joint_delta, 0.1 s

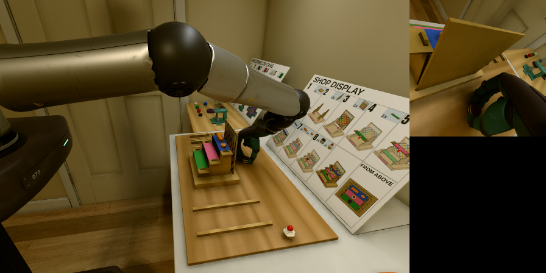R joints 8 84 50 42 -17 78 -110, 629 173 25, 0 0 -100, -56 83 0, 19, tips 15 31 125, 24 65 125, 6 64 126, -10 41 66, -22 39 59. Torso joints 669. Base. Camera 388 -365 392, 17 88 -45, 98 -19 0

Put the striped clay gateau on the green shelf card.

R500500500500500500500484t500502499i500496500m500500500r500500499l500500500 B500500500
